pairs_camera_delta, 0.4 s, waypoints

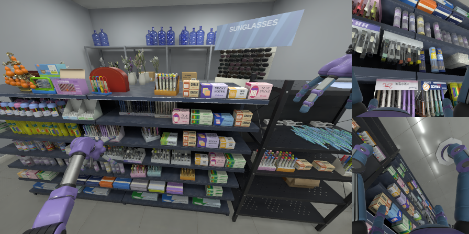R 586 -39 450, 0 90 43, -99 7 -15, 195, tips 0 -110 179, 109 0 179, 0 109 179, -109 0 179. L -560 267 880, -18 42 89, -52 72 -45, 195, tips 0 137 159, 138 0 162, 0 -139 161, -138 0 162. Camera 1562, 0 -90 -43

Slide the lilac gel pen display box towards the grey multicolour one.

R: position x=+0 y=+0 z=+0 | L: position x=-2 y=-2 z=+32 thumb thumb_x=+0 thumb_y=+0 thumb_z=+0 index index_x=+0 index_y=+0 index_z=+0 middle middle_x=+0 middle_y=+0 middle_z=+0 ring ring_x=+0 ring_y=+0 ring_z=+0
